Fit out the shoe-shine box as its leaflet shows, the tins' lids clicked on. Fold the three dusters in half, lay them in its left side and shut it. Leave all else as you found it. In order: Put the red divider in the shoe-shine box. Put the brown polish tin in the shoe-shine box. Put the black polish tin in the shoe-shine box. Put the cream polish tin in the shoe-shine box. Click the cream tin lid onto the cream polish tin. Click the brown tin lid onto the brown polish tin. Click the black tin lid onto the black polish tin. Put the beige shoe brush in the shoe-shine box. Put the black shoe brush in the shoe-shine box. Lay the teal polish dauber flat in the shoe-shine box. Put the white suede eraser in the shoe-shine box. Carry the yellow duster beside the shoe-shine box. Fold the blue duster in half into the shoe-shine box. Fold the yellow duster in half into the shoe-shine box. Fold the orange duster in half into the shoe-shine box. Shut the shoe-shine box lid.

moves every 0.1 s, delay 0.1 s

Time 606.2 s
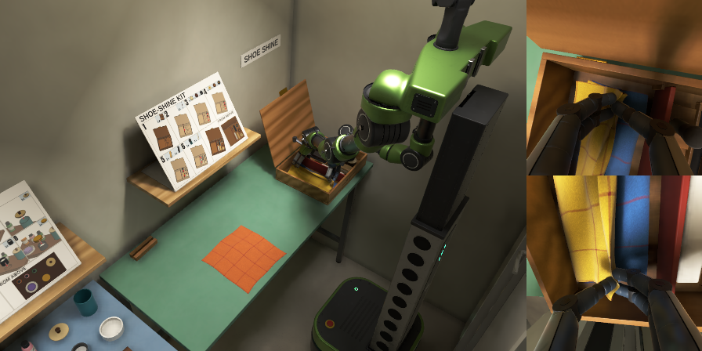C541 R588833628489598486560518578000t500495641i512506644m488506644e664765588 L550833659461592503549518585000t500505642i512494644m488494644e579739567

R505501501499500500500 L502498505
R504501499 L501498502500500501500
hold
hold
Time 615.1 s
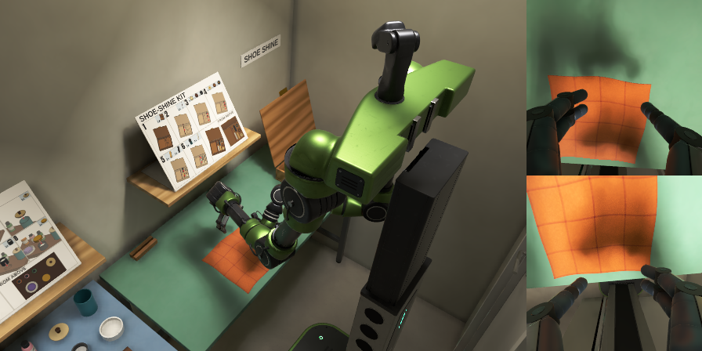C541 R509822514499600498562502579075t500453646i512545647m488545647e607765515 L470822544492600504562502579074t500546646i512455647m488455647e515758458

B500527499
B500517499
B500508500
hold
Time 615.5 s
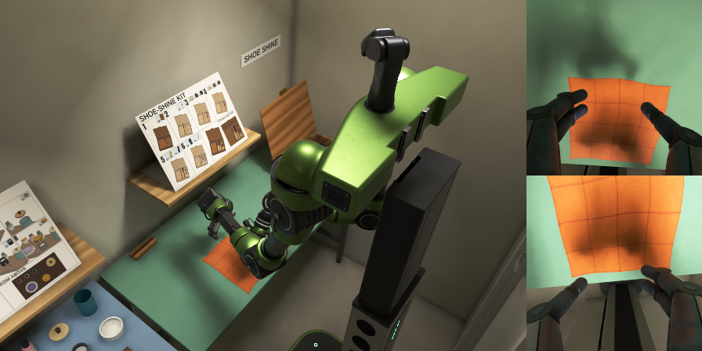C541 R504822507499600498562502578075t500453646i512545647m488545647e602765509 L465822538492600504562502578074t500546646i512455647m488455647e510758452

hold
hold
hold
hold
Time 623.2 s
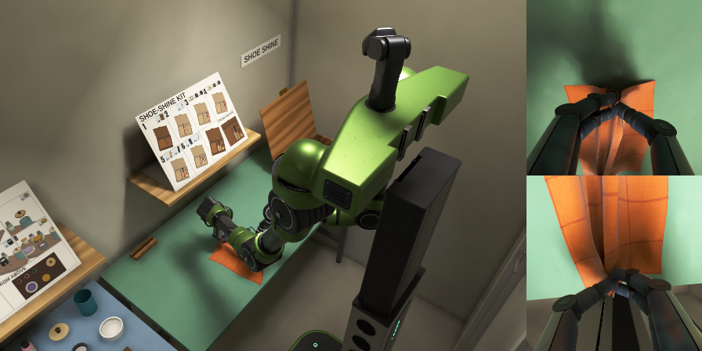C541 R506832508499600501562500579000t500495641i512505644m488507644e603765509 L467832538497600503561500579000t500505641i512494643m488495644e508757454

R503472497501500502500 L504472497503500503500
R503472497 L503472498503500504500
R503472497501500501500 L504473497503500504500
R504473497502500501500 L504472497503500504500
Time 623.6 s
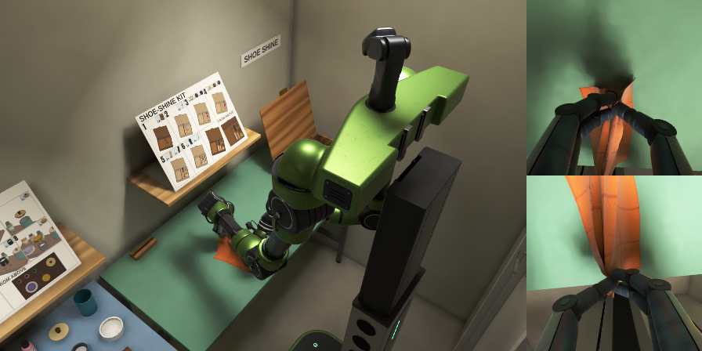C541 R507822508497600502562500579000t500494641i512505644m488507644e605765508 L468823538493600506561500579000t500505641i512494643m488495644e512759450

R504473496 L504472496502500503500
R504474496501500501500 L504473497502500503500
R504475496 L504475497502500503500
R504479497501500501500 L504479497
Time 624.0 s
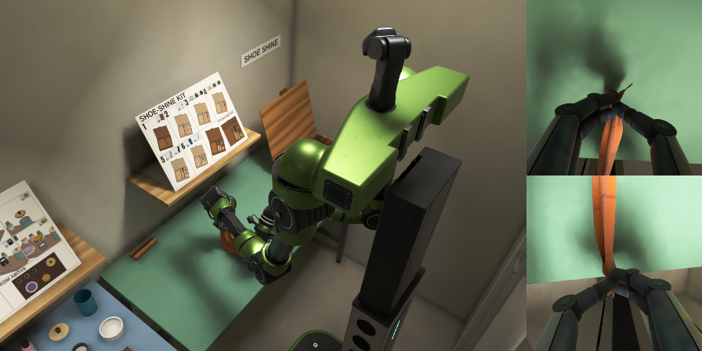C541 R508813507495600504562500579000t500494641i512505644m488507644e607765508 L469813537489599509561500579000t500505641i512494643m488495644e514761446

R503483498 L503483498502500502500
R502489498 L503489498
hold
hold
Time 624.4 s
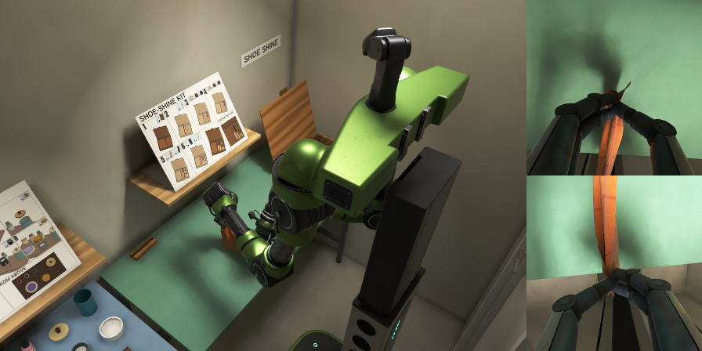C541 R509808506495600505562499579000t500494641i512505644m488507644e608765508 L470808536487598511561499579000t500505641i512494643m488495644e516761445

hold
hold
hold
hold
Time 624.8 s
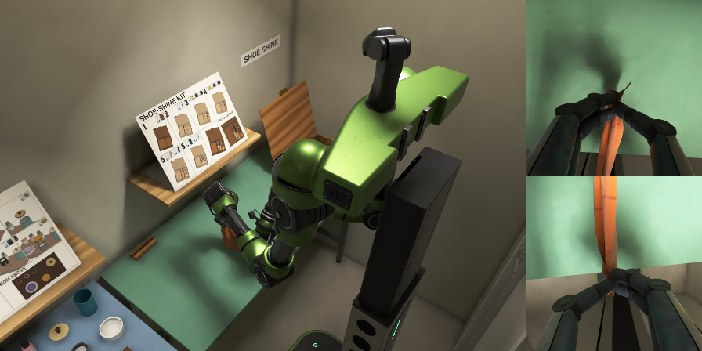C541 R508808506495600505562499579000t500494641i512505644m488507644e608765508 L470808536487598511561499579000t500505641i512494643m488495644e516761445

hold
hold
hold
hold
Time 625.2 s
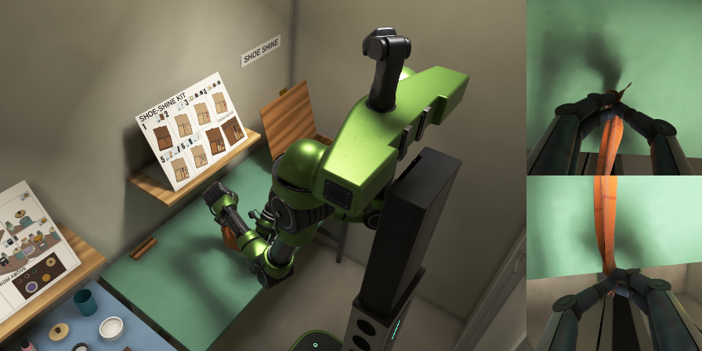C541 R509808506495600505562499579000t500494641i512505644m488507644e608765508 L470808536487598511561499579000t500505641i512494643m488495644e515761445

hold
hold
hold
hold
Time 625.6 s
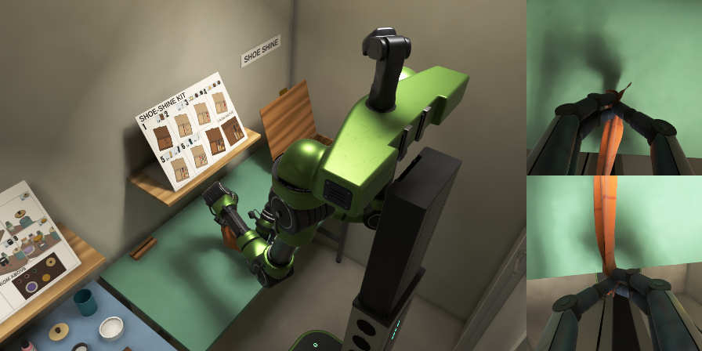C541 R508808506495600505562499579000t500494641i512505644m488507644e608765508 L470808536487598511561499579000t500505641i512494643m488495644e515761445

hold
hold
R503496501 L502496501
R505492503 L504491503501500501500
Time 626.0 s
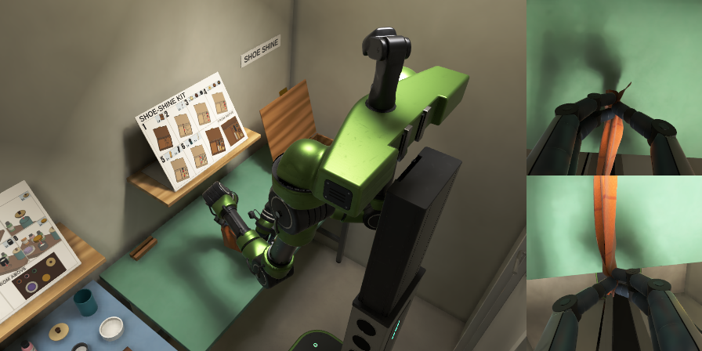C541 R509808506495600505562499579000t500494641i512505644m488507644e608765508 L470808536487598511561499579000t500505641i512494643m488495644e516761445

R508486507500500501500 L507486507501500502500
R510483509 L510483509501500502500
R513482512501499501500 L512482512501500502500
R514483513501499501500 L514483514502500502500
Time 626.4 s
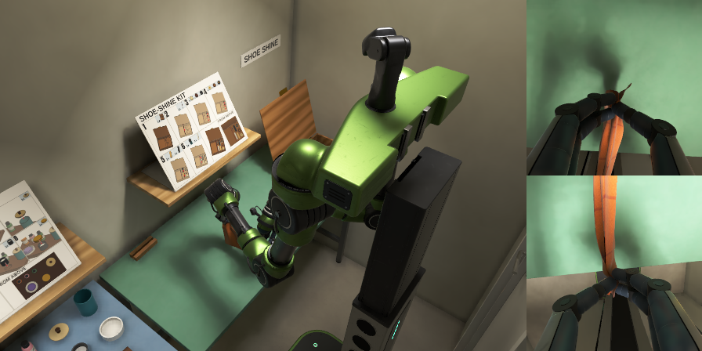C541 R511804508494600505562500579000t500494641i512505644m488507644e610764508 L472804539485598512561500579000t500505641i512494643m488495644e516761446

R514485515 L514485515502500502500
R514487515501500501500 L515487515502500502500
R514490515 L514489515501500502500
R514491514 L514491514501500502500
